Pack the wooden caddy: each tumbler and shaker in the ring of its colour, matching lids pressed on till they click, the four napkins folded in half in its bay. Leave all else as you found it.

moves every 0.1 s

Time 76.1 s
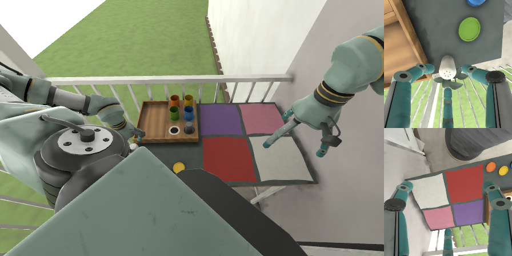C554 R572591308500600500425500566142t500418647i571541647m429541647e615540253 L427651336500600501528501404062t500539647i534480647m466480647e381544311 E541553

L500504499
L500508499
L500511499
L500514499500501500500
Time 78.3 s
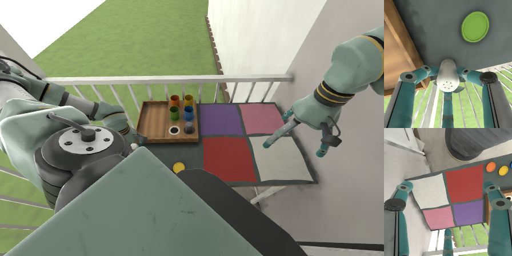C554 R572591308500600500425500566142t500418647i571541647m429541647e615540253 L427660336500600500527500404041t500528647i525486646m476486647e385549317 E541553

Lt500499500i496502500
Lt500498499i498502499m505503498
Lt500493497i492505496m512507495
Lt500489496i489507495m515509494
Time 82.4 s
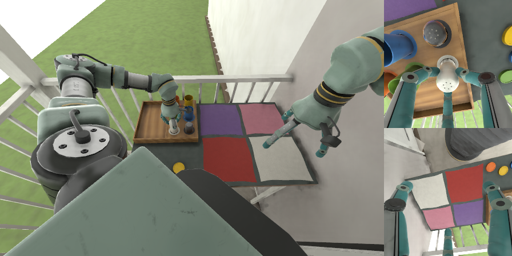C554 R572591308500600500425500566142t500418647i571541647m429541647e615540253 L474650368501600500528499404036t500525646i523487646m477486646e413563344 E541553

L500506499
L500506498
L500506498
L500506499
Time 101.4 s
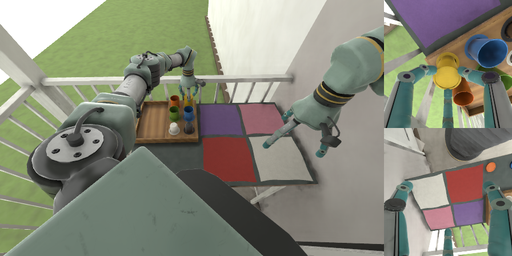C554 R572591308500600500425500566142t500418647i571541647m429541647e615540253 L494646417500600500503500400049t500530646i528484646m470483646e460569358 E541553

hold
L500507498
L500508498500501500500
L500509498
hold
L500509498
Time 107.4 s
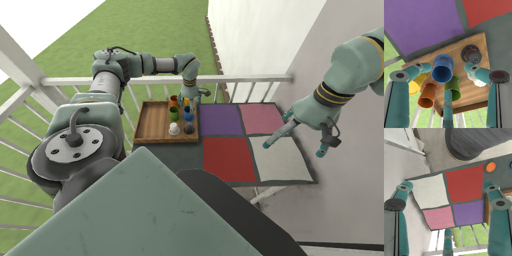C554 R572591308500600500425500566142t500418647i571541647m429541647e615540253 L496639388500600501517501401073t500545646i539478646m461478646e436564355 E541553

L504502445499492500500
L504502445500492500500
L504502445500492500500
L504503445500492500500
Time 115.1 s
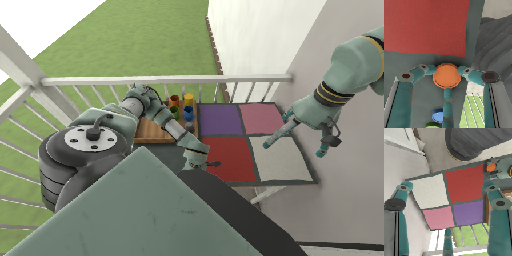C554 R572591308500600500425500566142t500418647i571541647m429541647e615540253 L503671307500600500555500417050t500531646i530483646m471483646e451592349 E541553

L500491501
L500492501
L500493501
hold
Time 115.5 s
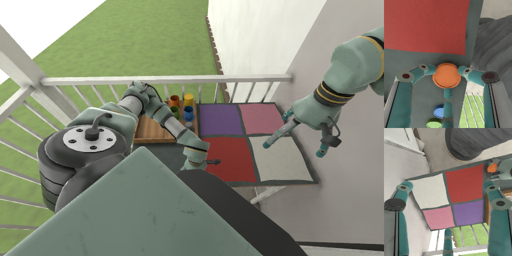C554 R572591308500600500425500566142t500418647i571541647m429541647e615540253 L503668308500600500555500417050t500531646i530483646m471483646e451590350 E541553

hold
L500499499
hold
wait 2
L499499501
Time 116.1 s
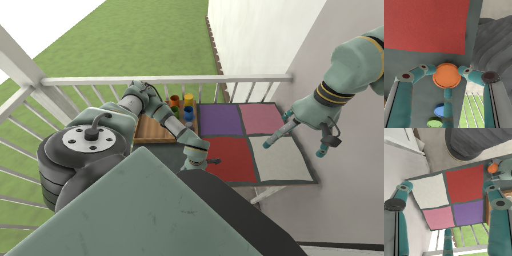C554 R572591308500600500425500566142t500418647i571541647m429541647e615540253 L503667308500600500555500417050t500531646i530483646m471483646e451589350 E541553

L498497505501501500500
L496492511501502500500
L494488516500503500500
L493484523500505500500
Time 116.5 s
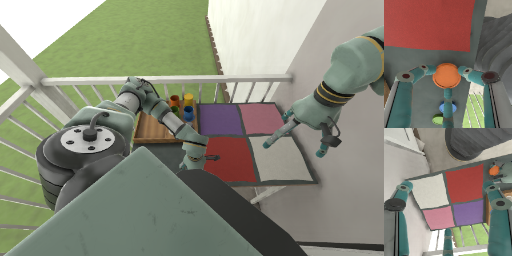C554 R572591308500600500425500566142t500418647i571541647m429541647e615540253 L501665312500600500553500415050t500531646i530483646m471483646e448586351 E541553

L492480528500506500500
L491478531500507500500
L490477532500507500500
L490477533500507500500
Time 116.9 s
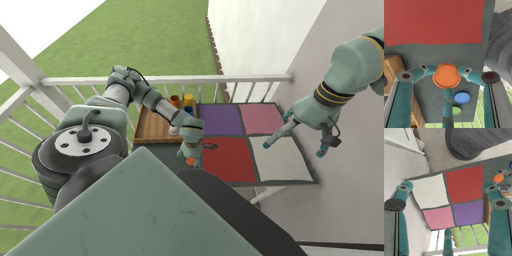C554 R572591308500600500425500566142t500418647i571541647m429541647e615540253 L498657323500600500546500411050t500531646i530483646m471483646e440577353 E541553

L490476534500507500500
L490476534500507500500
L490476533500507500500
L491477533501507500500
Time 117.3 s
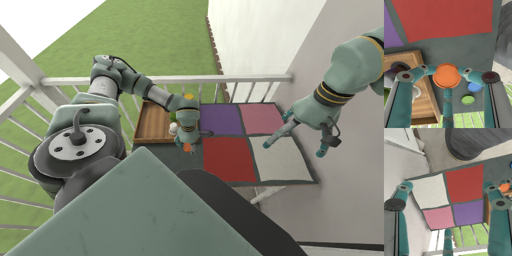C554 R572591308500600500425500566142t500418647i571541647m429541647e615540253 L495649335500600500538500408050t500531646i530483646m471483646e432568353 E541553

L491478534501507500500
L490479535500507501500
L489482537500506501500
L489485538500506500500
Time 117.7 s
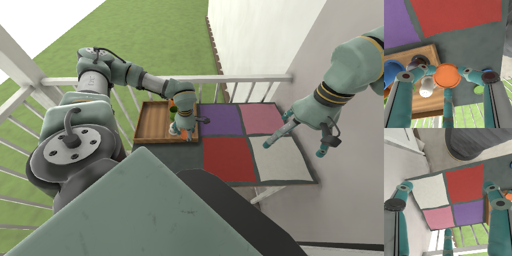C554 R572591308500600500425500566142t500418647i571541647m429541647e615540253 L491642348500600500531500405050t500531646i530483646m471483646e426562351 E541553

L489488538500505500500
L489491539500505500500
L488494540501504500500
L488497540501504500500
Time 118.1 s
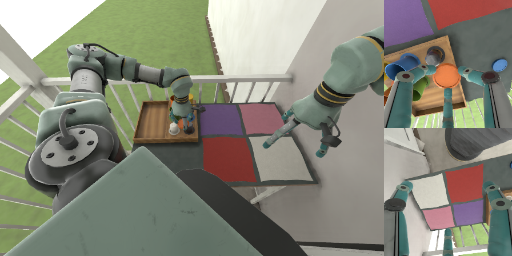C554 R572591308500600500425500566142t500418647i571541647m429541647e615540253 L487639362500600500525500403050t500531646i530483646m471483646e422559350 E541553

L488499540501504500500
L488500540
L488500540501503500500
L489500540501503500500
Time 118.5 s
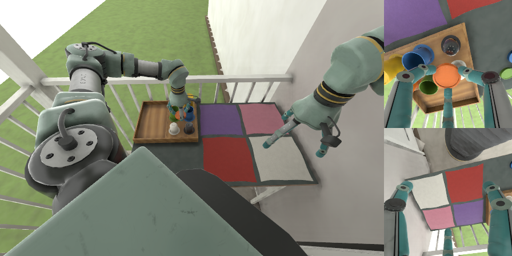C554 R572591308500600500425500566142t500418647i571541647m429541647e615540253 L484639374500600500522500402050t500531646i530483646m471483646e422558350 E541553

L489500540500504500500
L489500540500504500500
L489500540500504500500
L489500540501504500500
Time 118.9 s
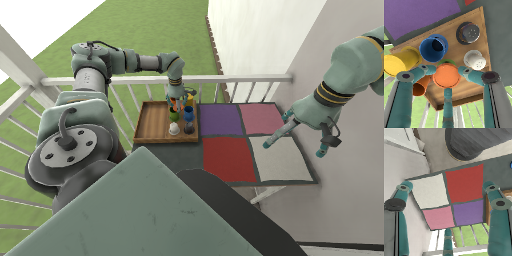C554 R572591308500600500425500566142t500418647i571541647m429541647e615540253 L479639390500600500517500401050t500531646i530483646m471483646e425558351 E541553

L488500540501503500500
L488500540501503500500
L488500539501503500500
L489500539501504500500
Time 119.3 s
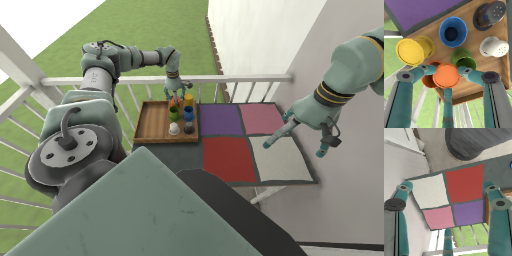C554 R572591308500600500425500566142t500418647i571541647m429541647e615540252 L475640405500600500513500401050t500531646i530483646m471483646e431559353 E541553

L489500537
L491504530501503501500
L494509521
L497511511
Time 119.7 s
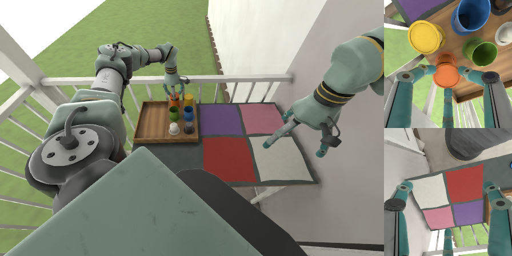C554 R572591308500600500425500566142t500418647i571541647m429541647e615540252 L472642415500600500510500400050t500531646i530483646m471483646e439561356 E541553

L498509504
L499505501
hold
hold
L500500498
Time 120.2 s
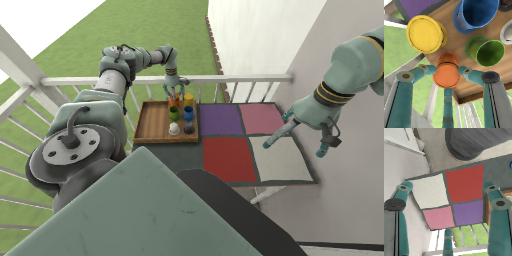C554 R572591308500600500425500566142t500418647i571541647m429541647e615540252 L472644416500600501509501400050t500531646i530483646m471483646e441563356 E541553

hold
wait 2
L500500498
L501501498
hold
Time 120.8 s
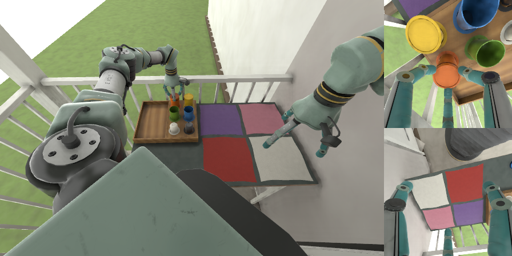C554 R572591308500600500425500566142t500418647i571541647m429541647e615540252 L472644416499600501510501400050t500531646i530483646m471483646e441563356 E541553

L501501498500500499500
L500502498t500488496i485507496m514508495
L500502498
L500502498
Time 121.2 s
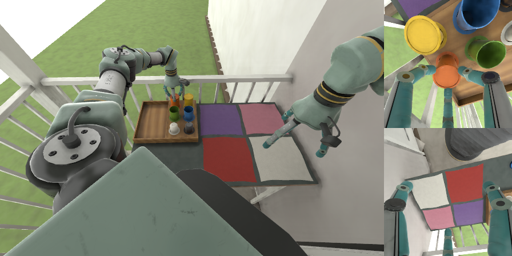C554 R572591308500600500425500566142t500418647i571541647m429541647e615540252 L472645416500600501510501400050t500531646i530482647m471483646e441564356 E541553

L501502499
hold
L500502499
L500503498
L500504498
L500500499i486509495
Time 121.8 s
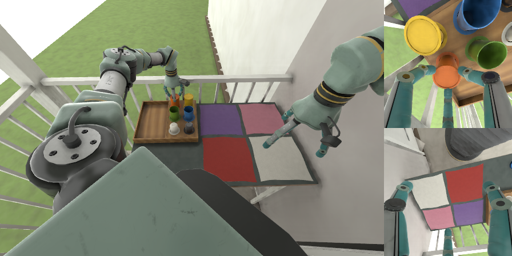C554 R572591308500600500425500566142t500418647i571541647m429541647e615540253 L472645416500600501510501400050t500530646i530482647m470483646e441564356 E541553

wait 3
L500500498
hold
Lt500485495i481511493m520511493
Lt500477490i471517486m529516486
Lt500476490i470518485m530517485
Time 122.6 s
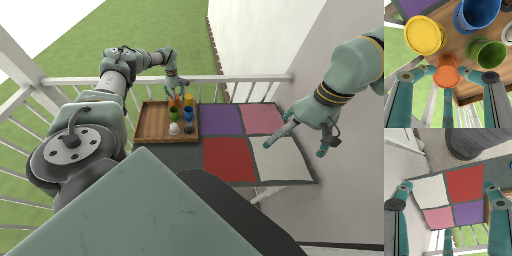C554 R572591308500600500425500566142t500418647i571541647m429541647e615540253 L472645416500600501510501400049t500530646i530482646m471483646e441564356 E541553

L500501498
hold
L500502499
L500503499
hold
L500504498
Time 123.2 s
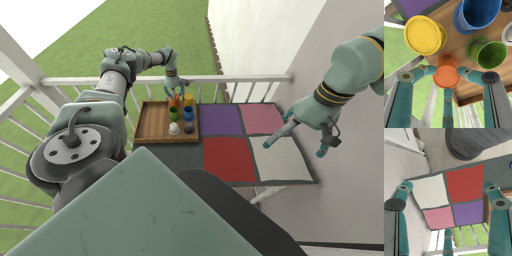C554 R572591308500600500425500566142t500418647i571541647m429541647e615540253 L472645416500600501510501400049t500530646i530482646m471483646e441564356 E541553

L500505498
hold
L500506499
hold
L500507498
L499507498
L499508498
